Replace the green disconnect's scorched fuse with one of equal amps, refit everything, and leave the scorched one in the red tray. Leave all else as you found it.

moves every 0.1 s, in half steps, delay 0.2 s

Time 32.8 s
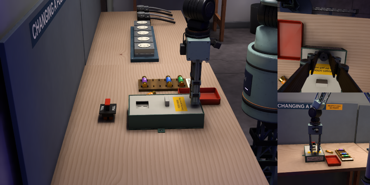C526 R550670585500600500479500402040e595487633

R500502500498582501500
R500500500500582500500
R500502500500582500500
R500502500500582500500
R500500500500582500500
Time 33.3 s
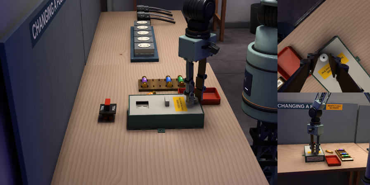C526 R549670585500600500417500445040e595487633

R500500500500582500500
R500502500500582500500
R500502500500580500500
R500502500500570500500
R500502500500558500500
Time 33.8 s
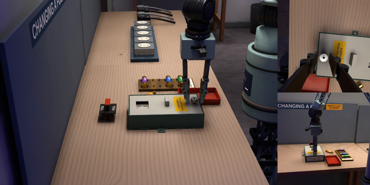C526 R550670585500600500402500519040e595488632

R500502500500536500500
hold
hold
R500498500500500500460
hold
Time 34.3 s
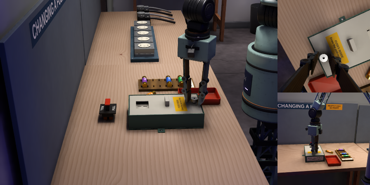C526 R549671585500600500415500552040e594488632

hold
hold
hold
hold
R500502500500498500500
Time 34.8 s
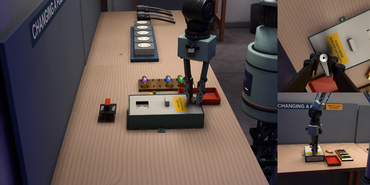C526 R549671585500600500415500552025e595488632

R500502500500486500500
R500500500500466500500
R500500500500444500500
R500500500500428500500
R500500500500420500500
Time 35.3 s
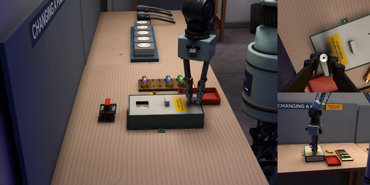C526 R550671585500600500409500542024e595488632

R500500500500418500500
R500500500500418500500
R500500500500418500500
R500500500500418500500
R500500500500418500500
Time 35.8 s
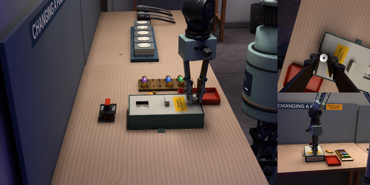C526 R550671585500600500407500463024e595488632

R500500500500418500500
R500500500500418500500
R500500500500418500500
R500500500500418500500
R500500500500418500500
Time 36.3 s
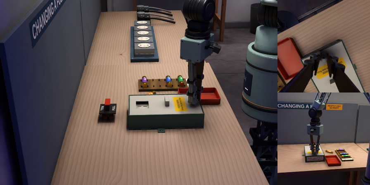C526 R550670585500600500459500409024e595488632

R500500500500418500500
R500500500500418500500
R499500498500418500500
R499500498500418500500
R499500498500418500500
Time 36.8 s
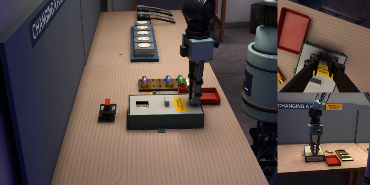C526 R550670585500600500534500406024e595488633

R499500498500418500500
R499500498500418500500
R499500498500418500500
R499500498500418500500
R499500498500418500500
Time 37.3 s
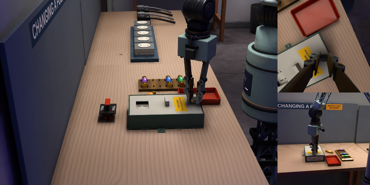C526 R550670585500600500590500456024e595488633

R499500498500418500500
R501500497500418500500
R501500497500418500500
R502500499500418500500
R500500500500418500500
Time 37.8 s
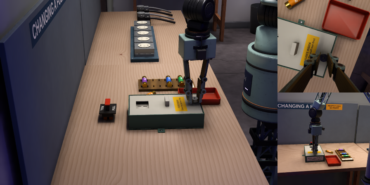C526 R550670585500600500595500531024e595488633

R500498500500418500500
R502498499500418500500
R502498499500418500500
R502496499500418500500
R502496499500418500500
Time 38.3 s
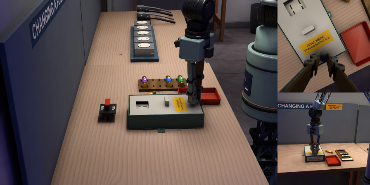C526 R549670585500600500553500585024e595488633

R502496499500418500500
R502494499500418500500
R502494499500420500500
R500492500500432500500
R500492500500450500500
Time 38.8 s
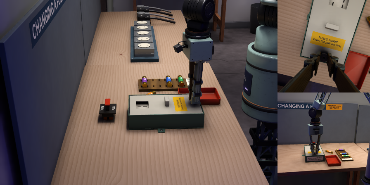C526 R549670585500600500471500596024e595488633

R502492499500472500500
hold
hold
hold
R500492500500500500516
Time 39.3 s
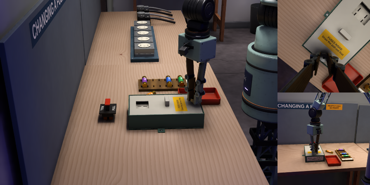C526 R549670585500600500443500582024e595488633

hold
hold
hold
R501498502500512500500
R500504500500530500500
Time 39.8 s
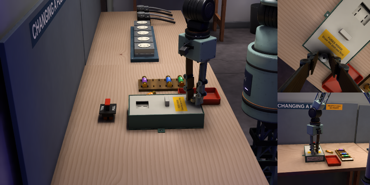C526 R550669585500600500443500582040e595487633

R500502500500550500500
R500500500500568500500
R500500500500578500500
R500500500500582500500
R500500500500584500500
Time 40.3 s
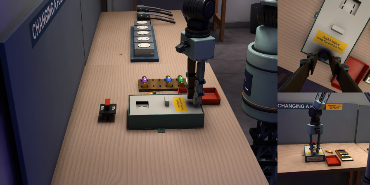C526 R549669585500600500481500598040e595487633

R500500500500582500500
R500500500500582500500
R500500500500582500500
R500500500500582500500
R500500500500584500500
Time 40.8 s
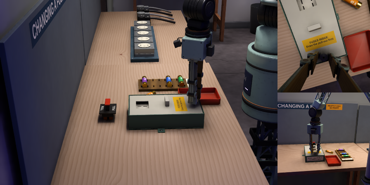C526 R549669585500600500556500583040e595487633

R500500500500584500500
R500500500500582500500
R500500500500582500500
R500500500500582500500
R500500500500582500500
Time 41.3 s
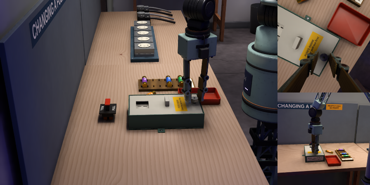C526 R549669585500600500598500520040e595487633

R500500500500582500500
R500500500500582500500
R500500500500582500500
R500500500500582500500
R500500500500584500500
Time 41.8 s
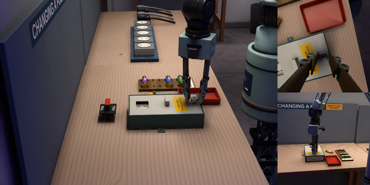C526 R549669585500600500588500453041e595487633

R500500500500584500500
R500500500500582500500
R500500500500582500500
R500502500500582500500
R500502500500582500500
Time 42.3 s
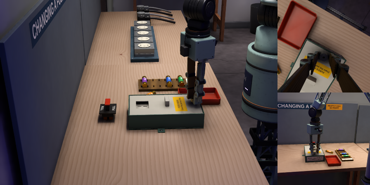C526 R549669585500600500529500404041e595487633

R500502500500582500500
R500502500500582500500
R500502500498582501500
R500502500498582501500
R501502502500582500500
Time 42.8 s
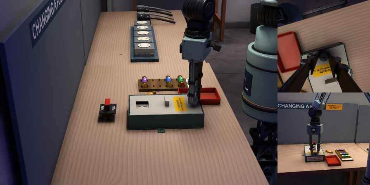C526 R549670585500600500447500415040e595487633

R500502500500574500500
R500502500500560500500
R502500499500538500500
R500500500500516500500
R500500500
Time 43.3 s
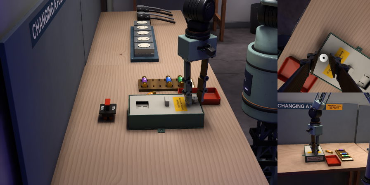C526 R550670585500600500406500465040e595488632

hold
R500500500500500500460
R500500500
hold
hold
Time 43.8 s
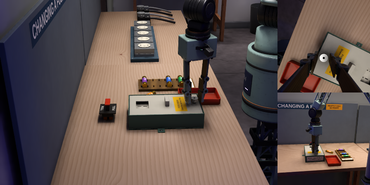C526 R550670585500600500405500469040e595488632

hold
hold
hold
hold
R500500500500490500500
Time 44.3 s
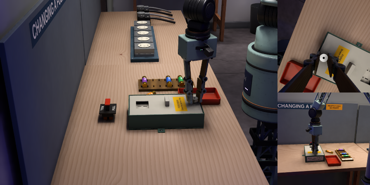C526 R550670585500600500405500469026e595488632

R500500500500472500500
R500500500500450500500
R500500500500432500500
R500498500500422500500
R500498500500420500500
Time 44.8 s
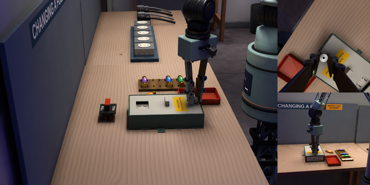C526 R550670585500600500421500439025e595488633

R500496500500420500500
R500496500500420500500
R500496500500418500500
R500494500500418500500
R500494500500420500500
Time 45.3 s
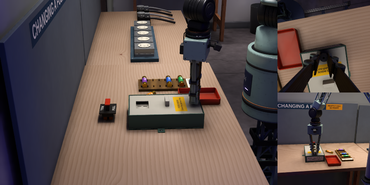C526 R550670585500600500485500401025e595488633

R500494500500420500500
R500492500500428500500
R500492500500442500500
R500492500500462500500
R500492500500482500500
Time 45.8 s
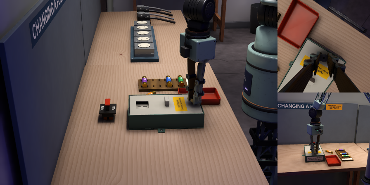C526 R550670585500600500551500414025e595487633

hold
hold
R500492500500482500500
R500492500500460500500
R500492500500440500500
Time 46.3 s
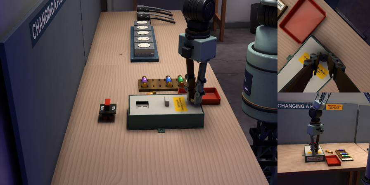C526 R550670585500600500562500421025e595487633

R500492500500426500500
R500492500500418500500
R500492500500418500500
R500492500500418500500
R500492500500418500500
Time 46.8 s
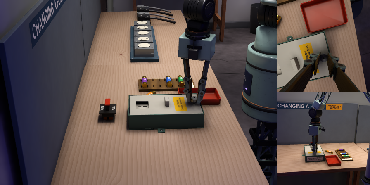C526 R550670585500600500597500477025e595487633

R500492500500416500500
R500492500500418500500
R500492500500418500500
R500492500501418502500
R500492500500416500500
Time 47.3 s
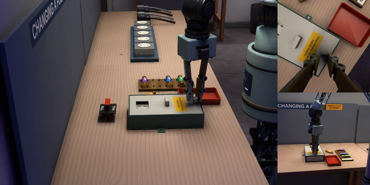C526 R550670585500600500586500552025e595488633

R500492500500416500500
R500494500500418500500
R502500499500418500500
R500502500500418500500
R500500500500418500500
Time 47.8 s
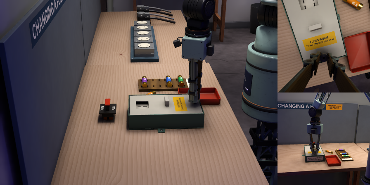C526 R549669585500600500524500597025e595487633

R500500500500418500500
R500500500500420500500
R500500500500432500500
R500500500500450500500
R500498500500472500500
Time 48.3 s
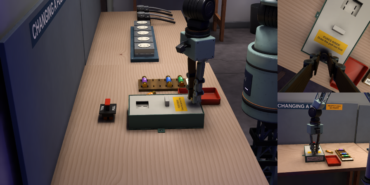C526 R549669585500600500453500588025e595487633

hold
R501500502
hold
R500500500
hold
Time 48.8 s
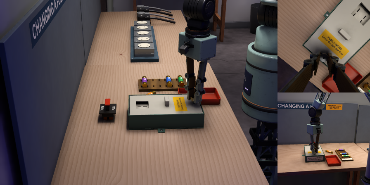C526 R550669585500600500443500582025e595487633

R500492500
R500482500
R502468499500506500500
R503460493500516500500
R512462479500526500500
R526476457500534500500
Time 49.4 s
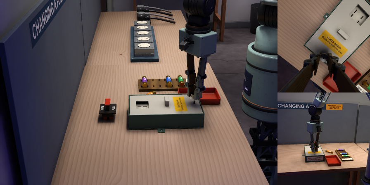C526 R550663584500600500448500585025e599484636

R538490439500536500500
R543496432500538500500
R542500430499538498500
R542502430498538497500
R541506433496538498500
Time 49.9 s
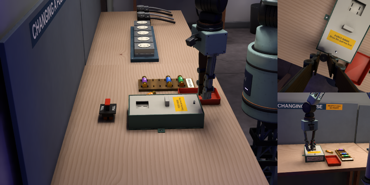C526 R559660569499600501479498598025e606485629

R538512439497538499500
R532522448497536499500
R525534456497536499500
R519544467496538498500
R514554478497538499500
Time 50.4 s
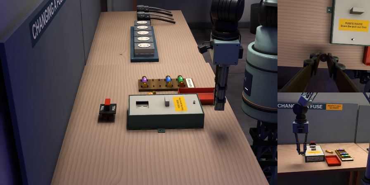C526 R568663555499600501510499599025e609488620

R508562487497536499500
R505564494497532499500
R502558499497524499500
R500548500498514501500
R500536500498506501500
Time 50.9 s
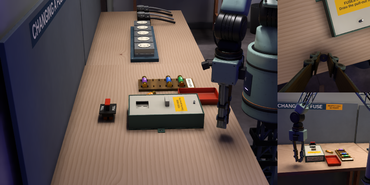C526 R570680550500600501544499590025e605499608

R500524500
R500516500
R500510500
R500508500
hold
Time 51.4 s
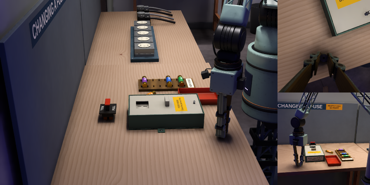C526 R570687550500600500546500589025e603502605

hold
R501502502
R501502502500500500520
hold
hold
R500500500
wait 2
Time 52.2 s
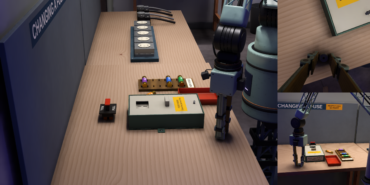C526 R570687550500600500546500589046e603502604

R500498500
R500486500
R498470501500502500500
R497442502500510500500
R493418505500522500500
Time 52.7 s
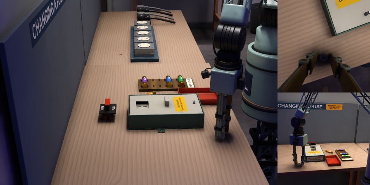C526 R570684550500600500546500589046e604501606

R480404514502536499500
R465404524502546499500
R444422539502550499500
R429442552502550499500
R414468559502546499500
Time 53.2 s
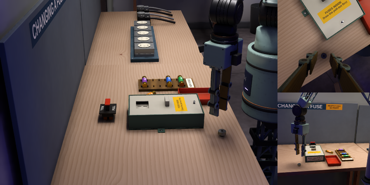C526 R565663554500600499570501572046e607490618

R408486564502542499500
R409496565503540501500
R407500566502538503500
R408502564502538503500
R412506563502538503500
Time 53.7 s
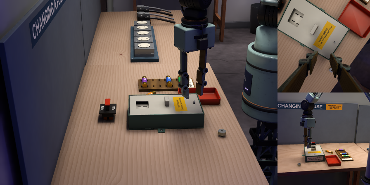C526 R540656572501600499594499535046e596487633

R425528554504538502500
R447550539504538502500
R469558519502526503500
R488554508501512504500
R499542503501504504500
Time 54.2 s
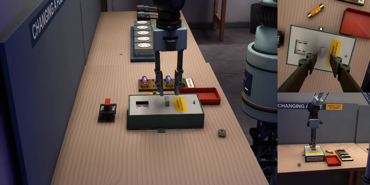C526 R523664584502600500600498503046e583492636

R502534499501502502460
R502518499501500502460
R500506500501500502460
hold
R500500500500500500466
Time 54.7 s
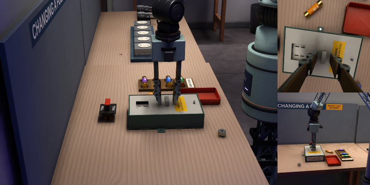C526 R523671585500600500600500501034e580496633

hold
hold
hold
hold
hold
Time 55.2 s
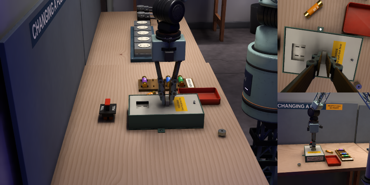C526 R523671585500600500600500501014e580495633

R500488500
R499474498
R499454496
R500446486
R500448458
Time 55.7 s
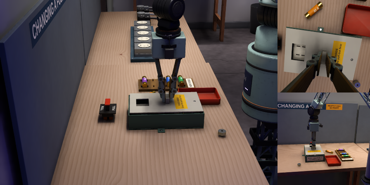C526 R523667584500600500600500501014e582494634

R498460426
R498482402
R499496389
R499502386
R498502387
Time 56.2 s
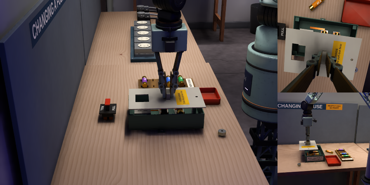C526 R523657565501600502600499501014e586496627

R499510389
R497520390
R497542400
R499564413
R498586438
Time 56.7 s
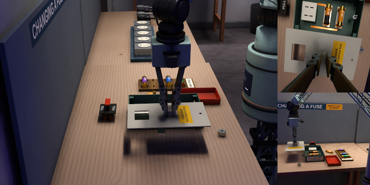C526 R522661536501600503600499501014e583510609

R498596462
R499584484
R501564497
R501538502
R500524500
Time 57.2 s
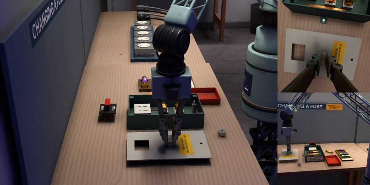C526 R522682527500600501600500501014e579524598

R500514500
R501512502
hold
hold
hold
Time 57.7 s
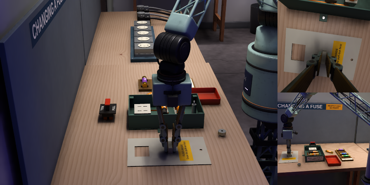C526 R522686527500600500600500501014e578525597

R500504500
R500502500500500500532
hold
hold
R500500500500500500500
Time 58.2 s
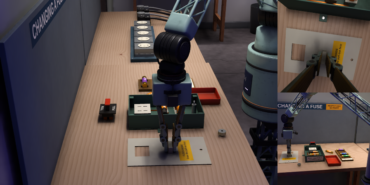C526 R522686527500600500600500501015e578525598

hold
hold
R499498498
R500488500
R500474500500500500495
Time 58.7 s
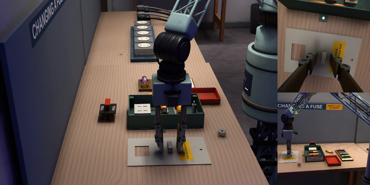C526 R522686527500600500600500501046e578525598

R499446503
R501426509
R503416529
R506420551
R509444576
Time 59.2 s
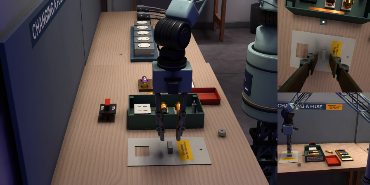C526 R522671529500600500600500501041e582516604

R512468594
R512490601
R511498604
R512500606
R512500606
